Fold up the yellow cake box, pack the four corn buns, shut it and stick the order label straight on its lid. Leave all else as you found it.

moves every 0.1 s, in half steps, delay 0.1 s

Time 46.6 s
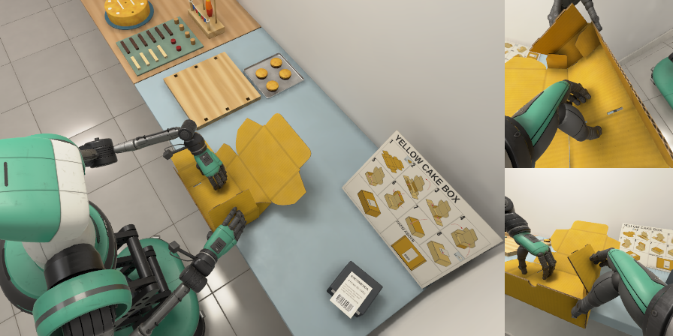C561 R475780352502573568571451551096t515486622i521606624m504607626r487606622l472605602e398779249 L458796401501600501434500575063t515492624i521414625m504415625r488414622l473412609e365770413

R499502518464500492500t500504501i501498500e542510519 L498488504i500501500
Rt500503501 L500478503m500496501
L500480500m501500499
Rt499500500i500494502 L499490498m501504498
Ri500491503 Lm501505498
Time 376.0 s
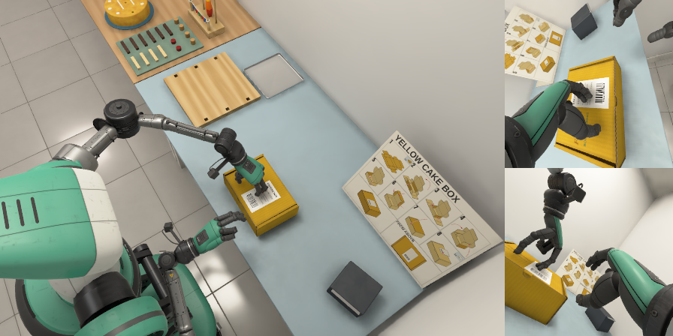C561 R487764343580551531541415533062t515508624i524585625m507585625r490540566l478539560e460776239 L493776385491599507413489548058t515487624i525414625m506415625r490460566l478461560e397723416

L460518480i500505500m501502502
L460518480m501502501
L462518483i500504499m501502501
L473516488i499500500
L484512495m501501501e498494501
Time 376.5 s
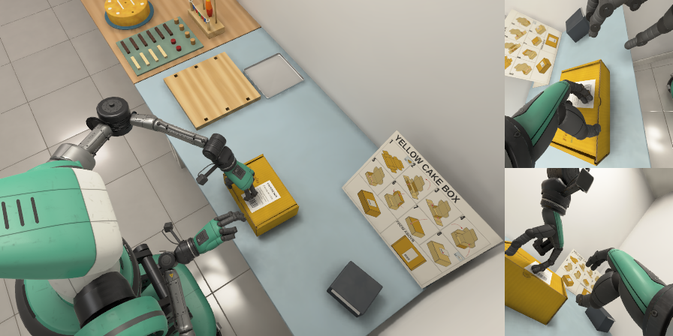C561 R487764343580551531541415533062t515508624i524585625m507585625r490540566l478539560e460776239 L485777380491599507413489548052t515487624i524421625m507419625r490460566l478461560e391724418

L490492500
L491468504499500506500m500500501
L490452513498496501500
L485448524498490497500m499500499
L473454548498484494500
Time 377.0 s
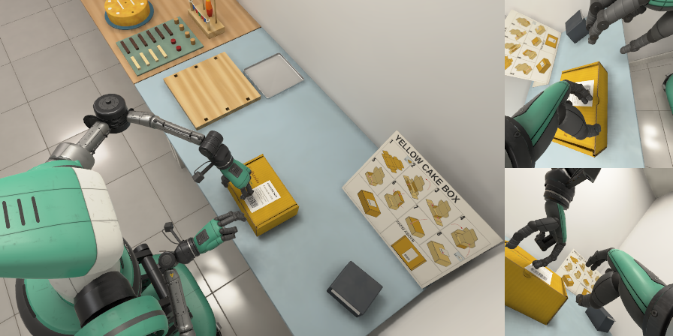C561 R487764344580551531541415533062t515508624i524585625m507585625r490540566l478539560e460776239 L483772380489599506413488547052t515487625i523420626m507420626r490460566l478461560e389721420

L461458571497480492500
L447462599496480491500
L436466622496480491500e393480510
L427472647496480491500e387480502
L423476652496480491500e394480494
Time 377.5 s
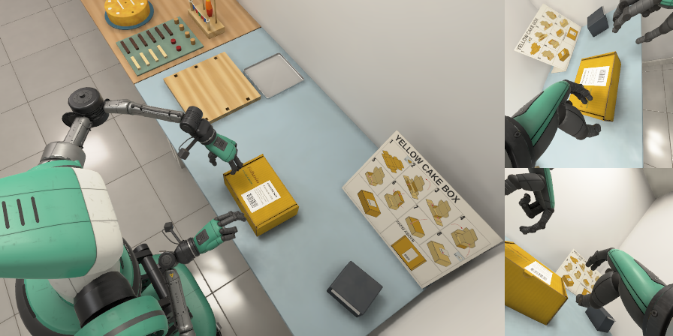C561 R487764344580551531541415533062t515508624i524585625m507585625r490540566l478539560e460775239 L472762400496600503406495533052t515487625i523420626m507420625r490460566l478461560e370717423

L448486604
L477494542499494498500
L500500503
hold
hold
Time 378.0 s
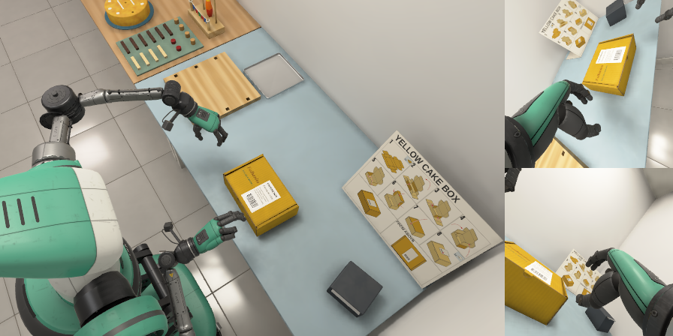C561 R487764344580551531541415533062t515508624i524585625m507585625r490540566l478539560e460776239 L461758420501600500403501524052t515487625i523420626m507420625r490460566l478461560e355714422

hold
hold
R497498500
R495498496
hold
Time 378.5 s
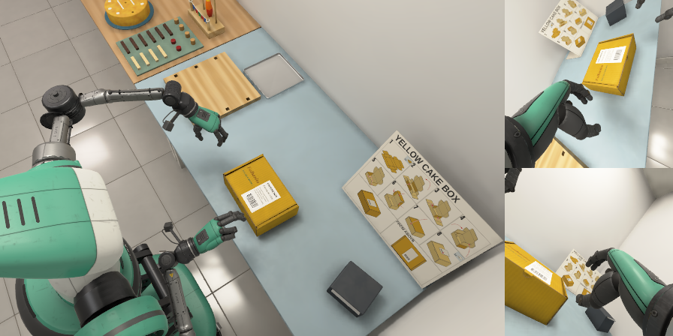C561 R487764344580551531541415533062t515508624i524585625m507585625r490540566l478539560e460776239 L461758420500600500403500524052t515487625i523420626m507420625r490460566l478461560e355715422

R497498500
hold
hold
hold
L549504469501510504500
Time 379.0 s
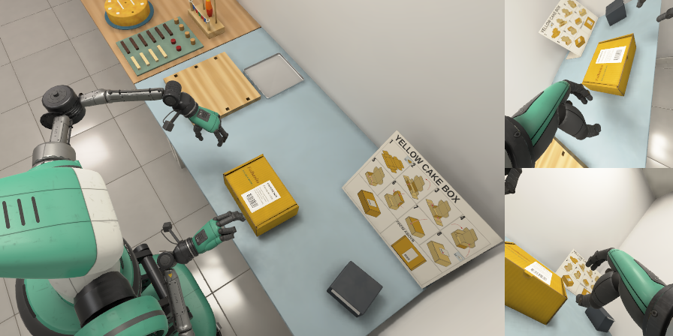C561 R486764343580551531541415533062t515508624i524585625m507585625r490540566l478539560e459776239 L461758420500600500403500524052t515487625i523420626m507420625r490460566l478461560e355715422

L597512440503518508500
L621520425506524511500
L612524429506522511500
L598524434506522511500
L587528440504522509500e616504468
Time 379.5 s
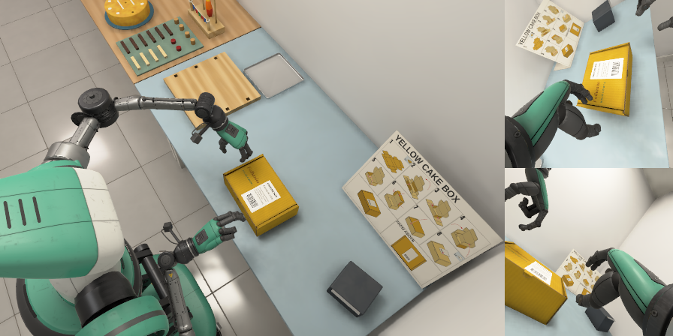C561 R487764343580551531541415533062t515508624i524585625m507585625r490540566l478539560e459776239 L484762406493600503408492539052t515487625i523420626m506420625r490460566l478461560e380718422

L577532445505518506500
L567536450504514505500
L557542455
L545546464
L526540478
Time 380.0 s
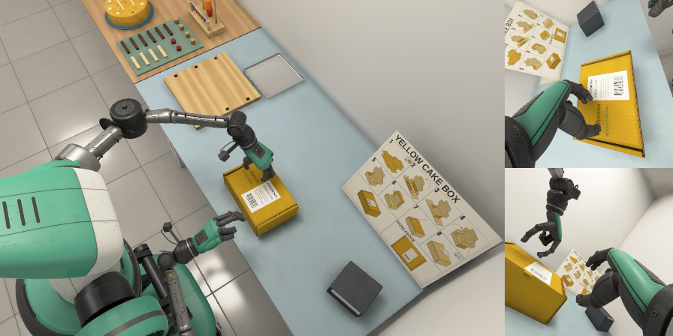C561 R486764343580551531541415533062t515508624i524585625m507585625r490540566l478539560e459776239 L502771394487599507414486549052t515487625i523420626m506420625r490460566l478461560e404720414

L510528493
L501522502
L497520500
L486520495m500499500
L474520489i501498500
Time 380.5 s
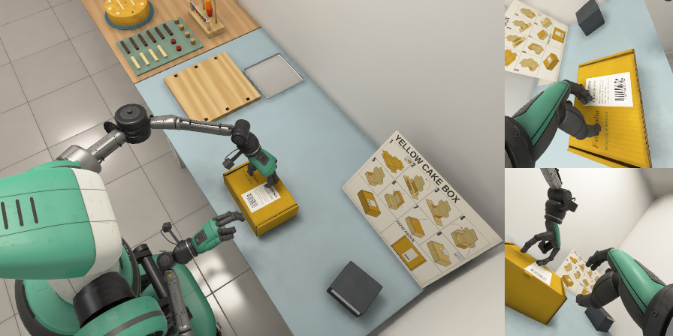C561 R486763343580551531541415533062t515508624i524585625m507585625r490540566l478539560e459776239 L504776392490599506414488549051t515487625i523421625m506421625r490460566l478461560e407723411

L466518485m500498501
R500500500 L462518483e475498514
L462518483m500498501
L464516482
L478500487i502500501
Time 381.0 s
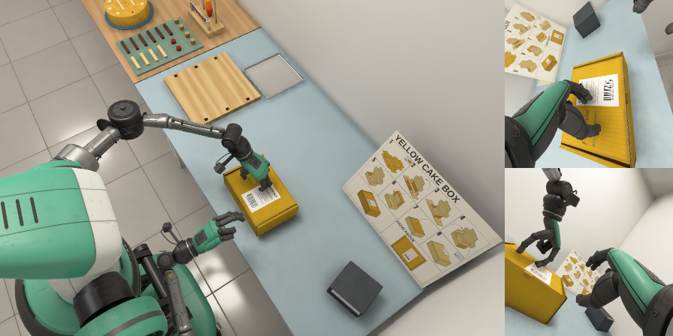C561 R486764343580551531541415533062t515508624i524585625m507585625r490540566l478539560e459776239 L498776388491599506413489549052t515487625i523419625m506420625r490460566l478461560e401723415

L493484490
L514480489
L535482484i499501500
L558492477m500501500
L572496473
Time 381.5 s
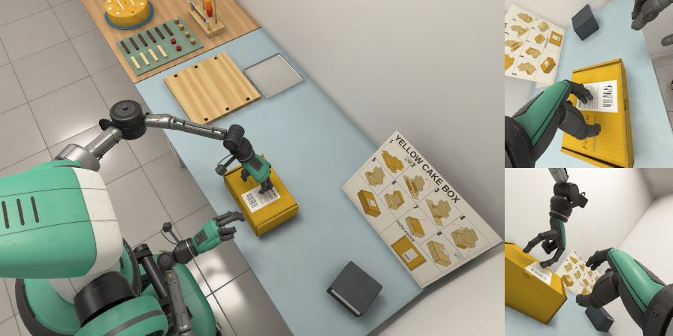C561 R486764343580551531541415533062t515508624i524585625m507585625r490540566l478539560e459776239 L500774385488599507414486549053t515487625i524419626m506419626r490460566l478461560e403722414

L554498479
hold
hold
hold
hold
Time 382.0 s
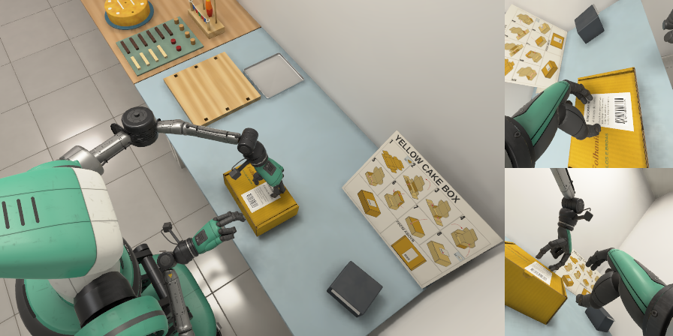C561 R486764343580551531541415533062t515508624i524585625m507585625r490540566l478539560e459776239 L509773382488599507414486549052t515487624i524420626m506419626r490460566l478461560e413722407

L507510500
L512520499
L509526498
L502524499e503504498
L485520494m500499500
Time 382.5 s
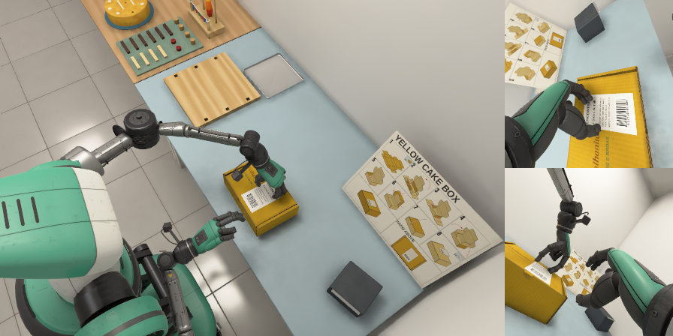C561 R486764343580551531541415533062t515508624i524585625m507585625r490540566l478539560e459776239 L511776382489599506414487549051t515487624i524421626m506421625r490460566l478461560e414723406

L472520489i500498500
L462520483m500498500
L460520480
L459520478m501498501
L457520479502502506500
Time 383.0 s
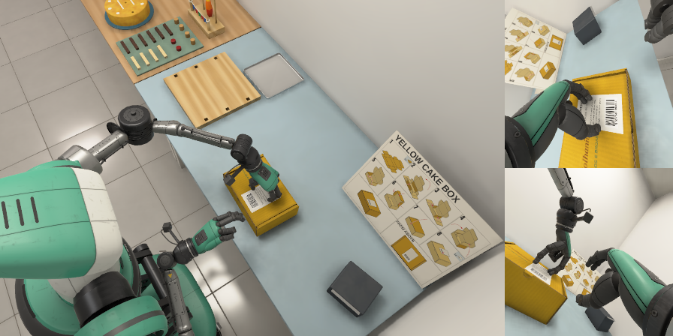C561 R486764343580551531541415533062t515508624i524585625m507585625r490540566l478539560e459776239 L505776378491599506413489549053t515487625i523419625m506420625r490460566l478461560e410723410

L458520481i502500500m501499501
L457520479
L457520479
L457520479e481496512
L458518481i501500501
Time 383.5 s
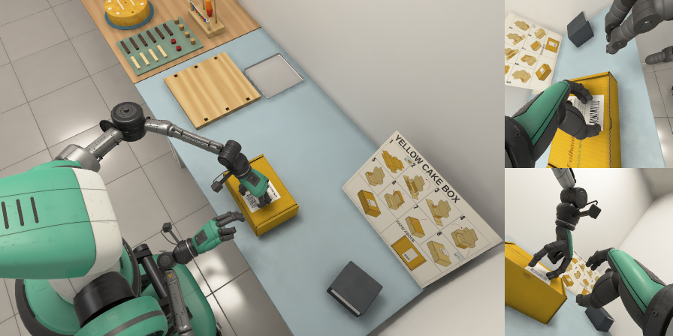C561 R486764343580551531541415533062t515508624i524585625m507585625r490540566l478539560e459776239 L497777373491599506413489549053t515487625i524419625m506420625r490460566l478461560e404724413

L460518483
L470518487
L482514493
L490494500i501502501
L488470504502500506500m501499501
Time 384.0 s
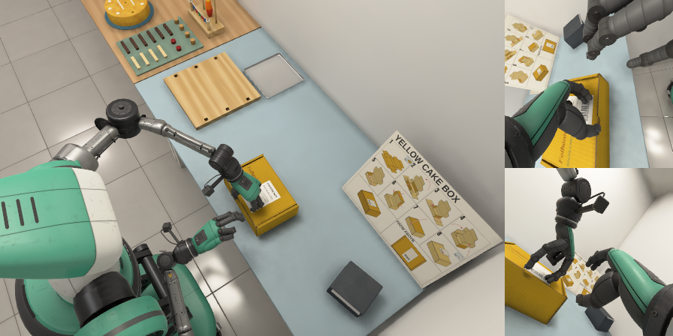C561 R486764343580551531541415533062t515508624i524585625m507585625r490540566l478539560e459776239 L491777370490599506413489549053t515487625i524418626m506419625r490460566l478461560e400723415

L486450515500494500500i501502500m500500501
L480442527499488496500i499500499m500501500
L467448552497484492500m499501499
L453452577497482492500
L437456609494480492500e390480530
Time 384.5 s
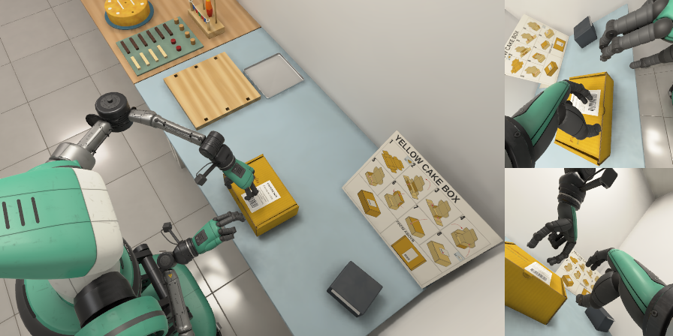C561 R486764343580551531541415533062t515508624i524585625m507585625r490540566l478539560e459776239 L485765378493600505409491542052t515487624i524420625m506419625r490460566l478461560e393719419

L425458631494480492500e372478523
L410464654496480491500e361482511
L408470658497482492500e370486500
L435482611
L475492546499496498500
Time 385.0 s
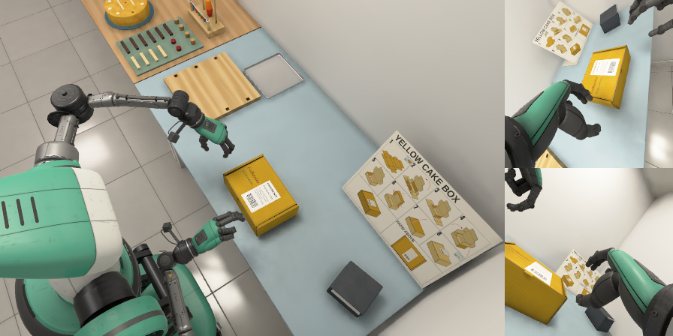C561 R486764343580551531541415533062t515508624i524585625m507585625r490540566l478539560e459776239 L465756412500600500403500526052t515487624i524420625m506419625r490460566l478461560e362714422

hold
hold
hold
hold
hold
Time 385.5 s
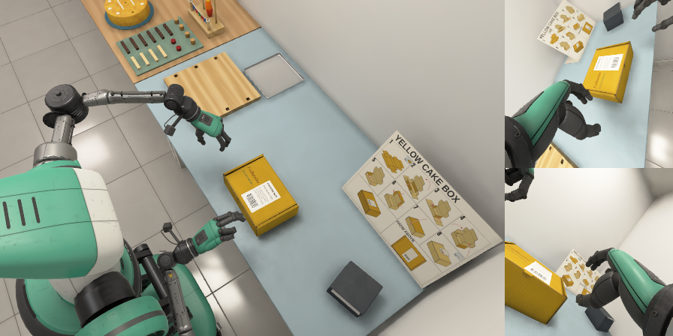C561 R486764343580551531541415533062t515508624i524585625m507585625r490540566l478539560e459776239 L464756414501600500403501526052t515487624i524420625m506419625r490460566l478461560e358714422

hold
hold
hold
hold
hold
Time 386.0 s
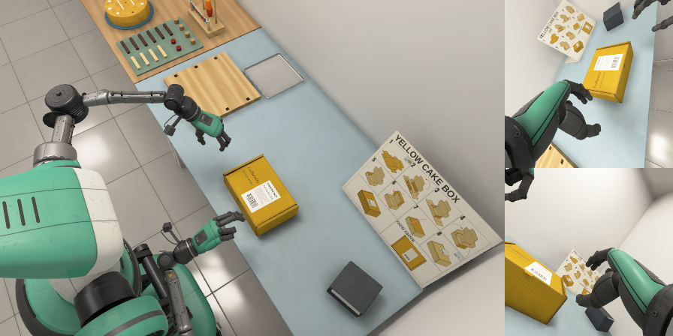C561 R486764343580551531541415533062t515508624i524585625m507585625r490540566l478539560e459776239 L464756414501600500403500526052t515487624i524420625m506419625r490460566l478461560e358714422

hold
hold
hold
hold
hold
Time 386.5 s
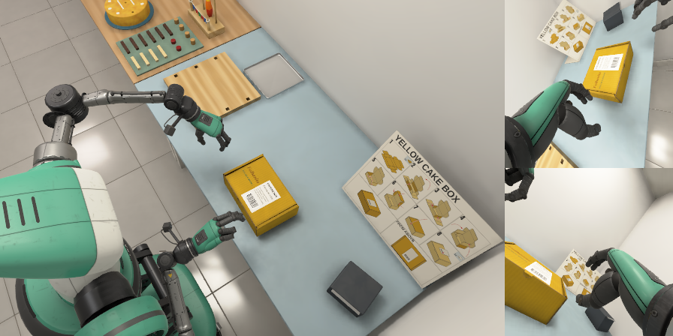C561 R486764343580551531541415533062t515508624i524585625m507585625r490540566l478539560e459776239 L464756414501600500403500526052t515487624i524420625m506419625r490460566l478461560e358714422

done
